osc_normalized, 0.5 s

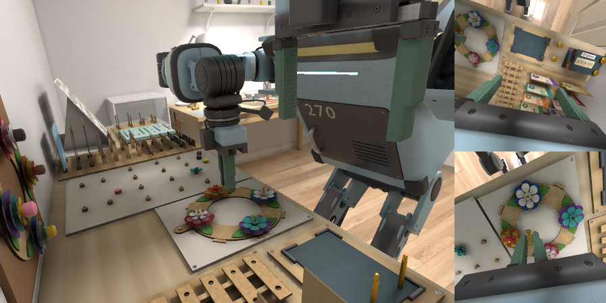R 446 -9 59, -1 0 -100, 21 98 0, 13. L 490 263 239, 0 0 -100, 0 100 0, 110. Base. Camera 713 424 298, -50 -80 -33, -83 55 -7

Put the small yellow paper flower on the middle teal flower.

[0.056, 0.531, -0.031, -0.001, -0.004, -0.060, 0.81, 0.000, 0.000, 0.000, 0.000, 0.000, 0.000, -1.00, 0.000, 0.000, 0.000]
